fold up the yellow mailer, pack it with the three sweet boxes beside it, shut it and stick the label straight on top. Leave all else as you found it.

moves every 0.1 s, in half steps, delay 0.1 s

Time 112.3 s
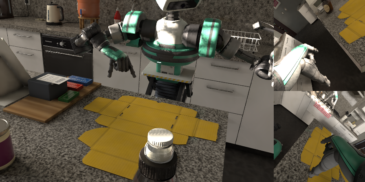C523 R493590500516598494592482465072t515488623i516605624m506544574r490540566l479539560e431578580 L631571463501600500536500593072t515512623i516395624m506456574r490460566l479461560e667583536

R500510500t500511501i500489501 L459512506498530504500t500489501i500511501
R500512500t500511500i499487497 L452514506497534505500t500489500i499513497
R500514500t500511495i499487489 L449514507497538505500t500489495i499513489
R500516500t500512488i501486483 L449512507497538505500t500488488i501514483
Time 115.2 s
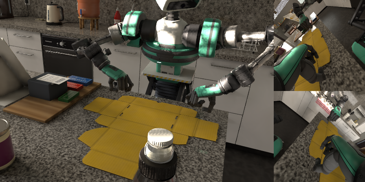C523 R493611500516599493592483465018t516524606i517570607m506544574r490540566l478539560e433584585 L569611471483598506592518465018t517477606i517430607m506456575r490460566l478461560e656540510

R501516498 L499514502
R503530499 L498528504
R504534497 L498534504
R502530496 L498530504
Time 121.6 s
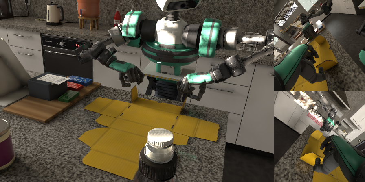C523 R506599495536592486586461467018t517524606i517570607m506544574r490540566l478539560e436590580 L559599476475596509590527466019t517477606i517430607m506456575r490460566l478461560e656545510

R470470505506500514500 L521464482497500489500
R472472497505500512500 L516464479
R473476491504500509500 L510466476498502495500
R477480488503500506500 L506468476
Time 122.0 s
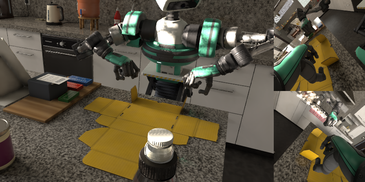C523 R500593495527596489589471466018t517524606i517570607m506544574r490540566l478539560e434585578 L563591471481598507591521465019t517477606i517430607m506456575r490460566l478461560e657543511

R481482485502500505500 L504472479499500497500
R484486487500500504500 L504478484
R487488491500500504500 L503480486
R489490492501500503500 L503484490499500497500
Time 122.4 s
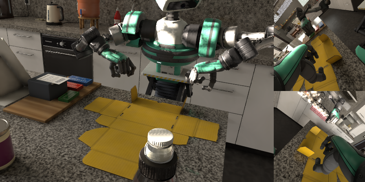C523 R495590493524597490590475465018t517524606i517570607m506544574r490540566l478539560e435582575 L564586467482598507592519465019t517477606i517430607m506456575r490460566l478461560e655540509

R492494494501500503500 L502490492
L500496496
R500498500
hold
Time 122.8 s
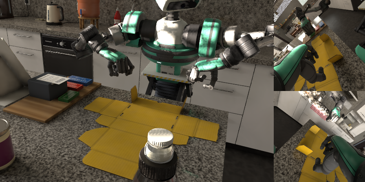C523 R494588492522597491591476465018t517524606i517570607m506544574r490540566l478539560e435581573 L564584465484598506592518465019t517477606i517430607m506456575r490460566l478461560e653539508

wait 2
L503498499
L508498497500498500500e503492506
L515498497498496499500
L522496496499494497500
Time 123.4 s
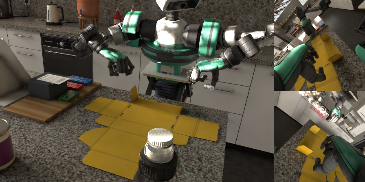C523 R494588492522597491591476465018t517524606i517570607m506544574r490540566l478539560e435581573 L566584465484598506592517466019t517477606i517430607m506456575r490460566l478461560e654538509

L531498493497492496500e514498516
L537498490497492496500e517496520
L540496492497490496500e519498524
L545496492499488497500e521504525
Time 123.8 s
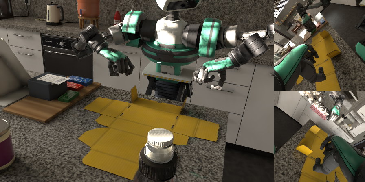C523 R494588492522597491591476465018t517524606i517570607m506544574r490540566l478539560e435581573 L572583463486599503595515471019t517477606i517430607m506456575r490460566l478461560e657538512

L547498493499488497500e524508528
L548500494499486497500e522508527
L547504497500486500500e525514531
L546506499500488500500e524524528
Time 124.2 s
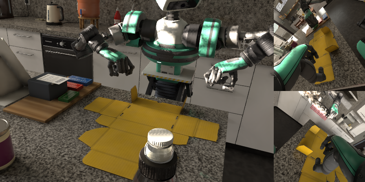C523 R494588492522597491591476465018t517524606i517570607m506544574r490540566l478539560e435581573 L583583461487599501597513481019t517477606i517430607m506456575r490460566l478461560e662539518

L539508502502488501500e522526527
L532512503503490504500e518526523
L524514506503492504500e515534519
L513516509504494505500e510540514
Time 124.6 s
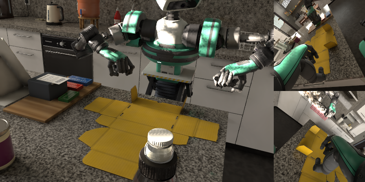C523 R494588492522597491591476465018t517524606i517570607m506544574r490540566l478539560e435581573 L591585461484599501598516489019t517477606i517430607m506456575r490460566l478461560e667545524

L502516510503498506500e504540509
L492516511503500506500e503540499
Re500498500 L482518513504502505500e498540495
L473516513504506505500e493540487
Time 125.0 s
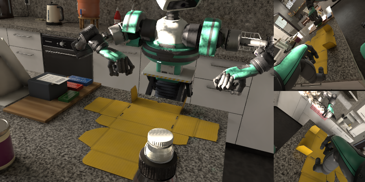C523 R494588492522597491591476465018t517524606i517570607m506544574r490540566l478539560e435581573 L591589464480598503598520491019t517477606i517430607m506456575r490460566l478461560e668554526

L464512513502508505500e488536480
L460510513503510504500e486534479
L454508514501512503500e483528476
L451504515499512502500e479524471
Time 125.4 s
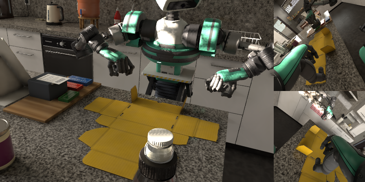C523 R494588491522597491591476465018t517524606i517570607m506544574r490540566l478539560e435581573 L583592466477597507596523486019t517477606i517430607m506456575r490460566l478461560e666562523

L451502515500514500500e479518471
L454500514498514499500e479510471
L456498515496512498500e480506474
L460498515497512496500e480504474
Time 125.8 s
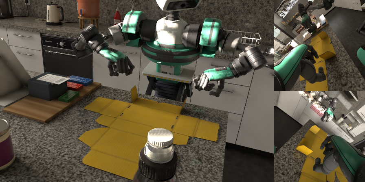C523 R494589492522597491591476465018t517524606i517570607m506544574r490540566l478539560e435581573 L573593470479597508594523476019t517477606i517430607m506456575r490460566l478461560e662566516

L466496514497512496500e481500476
L471498512496510495500e485498481
L474496511496508495500e488498485
L479498509496506498500e490498488
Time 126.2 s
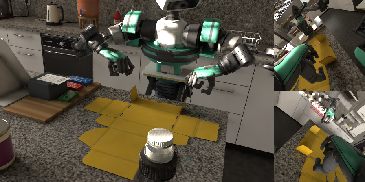C523 R494589492522597491591476465018t517524606i517570607m506544574r490540566l478539560e435581573 L566592473482598507593519468019t517477606i517430607m506456575r490460566l478461560e658567511

L486498506498506499500e493498492
L492498503e493498492
L497498501
hold
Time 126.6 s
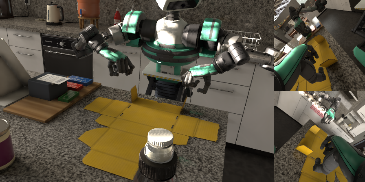C523 R494589492522597491591476465018t517524606i517570607m506544574r490540566l478539560e435581573 L563592474484598507592518464019t517477606i517430607m506456575r490460566l478461560e656566509

hold
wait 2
R504502502e497492501
R514506503501498503500e492480503
R526514507502498505500e487468502
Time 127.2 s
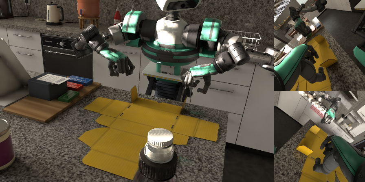C523 R495589492522597491591476465018t517524606i517570607m506544574r490540566l478539560e434581573 L563592474483598507592518465019t517477606i517430607m506456575r490460566l478461560e656566509

R532522512501500507500e485462508
R532526517502500505500e485462512
R526526520503502504500e486462513
R516522517504502502500e489470512
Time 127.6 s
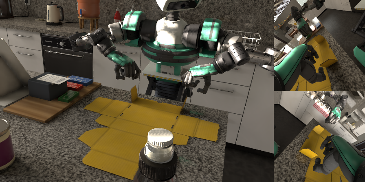C523 R501594494517598493592481466018t517524606i517570607m506544574r490540566l478539560e432573575 L563592474483598507592518465019t517477606i517430607m506456575r490460566l478461560e656566509

R508514511502502501500e496488507
R504506505e499496502
hold
hold
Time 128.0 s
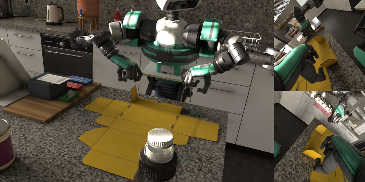C523 R503597497516598494592483464018t517524606i517570607m506544574r490540566l478539560e430569576 L563592474483598507592518465019t517477606i517430607m506456575r490460566l478461560e656566509

hold
R503508499 L496512503
R505520498 L491528504498500499500
R509528496 L487542504
